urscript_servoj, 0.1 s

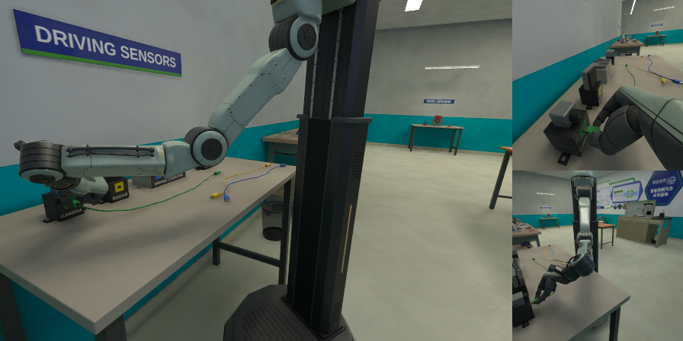R joints 1 38 57 -52 -107 152, 679 -216 61, 33 -55 -77, -86 -51 0, 4, tips 22 39 148, 21 71 150, 8 54 76, -14 52 67. Torso joints 637. Base. Camera 601 628 351, -52 -81 -26, -85 53 3
servoj([0.0223, 0.6598, 0.9925, -0.9073, -1.8647, 2.6462])
rq_move(246)
set_thumb([0.022, 0.039, 0.148])
set_index([0.021, 0.071, 0.150])
set_middle([0.008, 0.054, 0.076])
set_ring([-0.014, 0.052, 0.067])
set_torso([0.637])
set_base([0.000, 0.000, 0.0000])

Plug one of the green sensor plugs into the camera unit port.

servoj([0.0310, 0.6752, 0.9626, -0.9047, -1.8491, 2.6521])
rq_move(255)
set_thumb([0.023, 0.047, 0.146])
set_index([0.022, 0.063, 0.148])
set_middle([0.008, 0.053, 0.076])
set_ring([-0.013, 0.052, 0.067])
